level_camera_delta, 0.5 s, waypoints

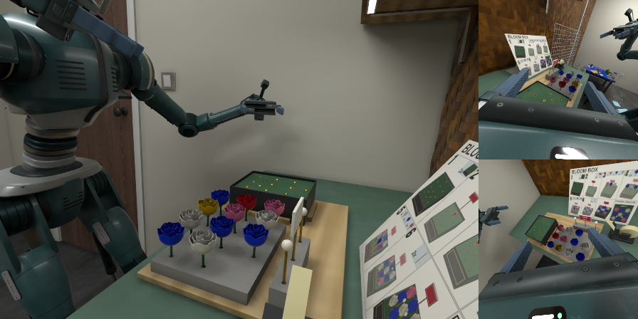R -172 -70 437, 82 50 28, 25 12 -96, 110. L 80 36 871, 5 7 -100, -100 0 -5, 110. Base. Camera 322, 1 23 97, 100 -4 0

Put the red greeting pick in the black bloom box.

R500501498500500500500 L500500499500500500500 B509440499
